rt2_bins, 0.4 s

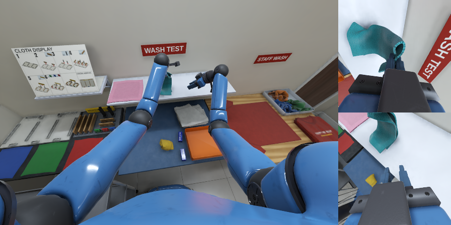R 722 -225 1253, 42 55 -72, 81 -59 1, 27. L 812 -45 1311, 68 -7 -73, 73 -6 68, 7. Base. Head -6 52. Camera 105 -8 1761, 61 -6 -79, -11 -99 0

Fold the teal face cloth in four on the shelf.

0 102 130 126 144 116 98 161 105 128 154 128 130 128 254 128 128 128 128 128
